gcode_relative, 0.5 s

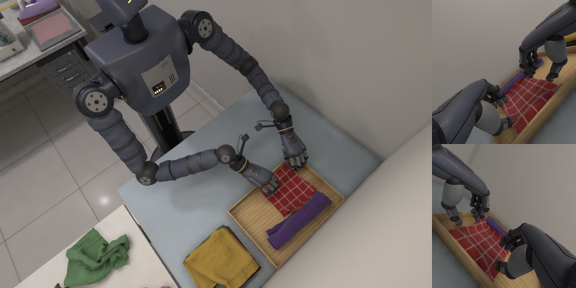R 595 59 874, 38 14 -91, 88 23 41, 29, tips 15 25 125, 21 69 126, 4 69 126, -12 69 122, -28 70 110. L 605 179 875, 35 -20 -91, -84 37 -40, 29, tips 15 -25 124, 21 -69 125, 4 -68 125, -12 -69 122, -27 -71 109. Base. Camera 739 -272 1835, -39 29 -88, 70 71 -8

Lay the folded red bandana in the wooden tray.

T1 G91 G1 X-14.8 Y-1.2 Z36.0 A0.0 B0.0 C0.0 S28.3
T1 M100 (middle) 0.0 -1.2 -0.1
T2 G91 G1 X-14.1 Y3.9 Z36.1 A0.0 B0.0 C0.0 S28.6
T2 M100 (index) 0.3 1.1 0.4
